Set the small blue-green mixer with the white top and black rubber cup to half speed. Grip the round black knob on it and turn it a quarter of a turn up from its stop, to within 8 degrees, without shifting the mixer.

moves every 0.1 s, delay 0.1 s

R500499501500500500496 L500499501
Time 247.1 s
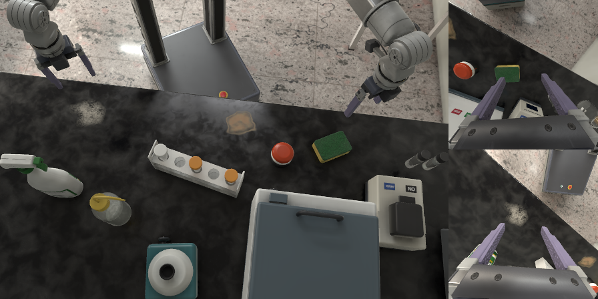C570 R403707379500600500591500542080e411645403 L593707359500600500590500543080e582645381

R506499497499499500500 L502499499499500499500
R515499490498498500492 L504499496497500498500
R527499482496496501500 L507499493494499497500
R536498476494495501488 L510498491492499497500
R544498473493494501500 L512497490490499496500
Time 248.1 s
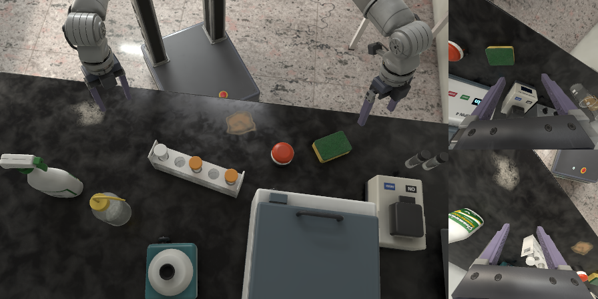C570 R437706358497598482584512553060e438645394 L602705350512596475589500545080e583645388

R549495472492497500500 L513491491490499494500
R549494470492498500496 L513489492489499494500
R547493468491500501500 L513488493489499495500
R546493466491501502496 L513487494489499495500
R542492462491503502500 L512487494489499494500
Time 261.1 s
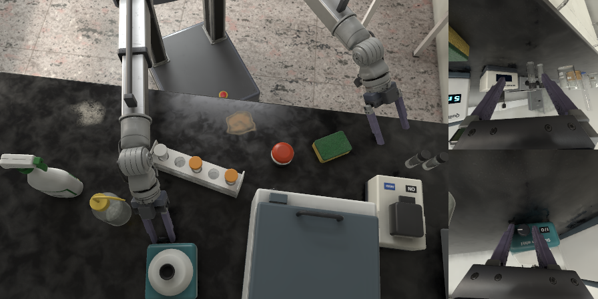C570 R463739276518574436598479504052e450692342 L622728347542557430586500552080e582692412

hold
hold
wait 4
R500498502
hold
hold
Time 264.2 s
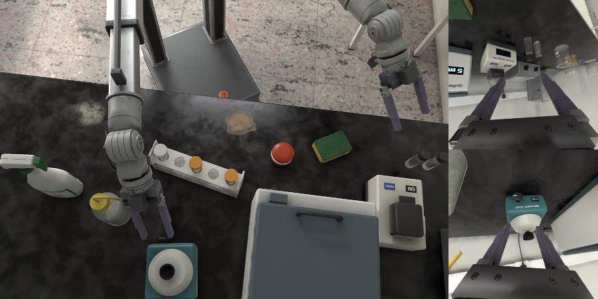C570 R463713276518574435598479504054e450667342 L622703347542557430586500552080e582667412

hold
hold
hold
hold
hold
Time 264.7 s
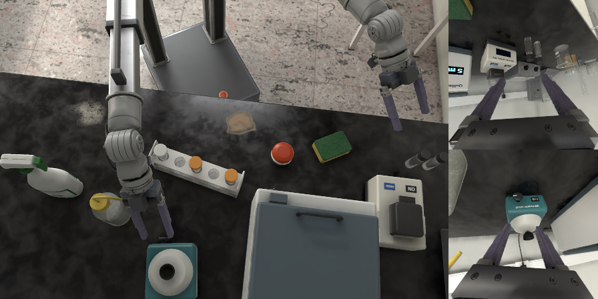C570 R463713276518574435598479504054e450667342 L622703347542557430586500552080e582667412

done
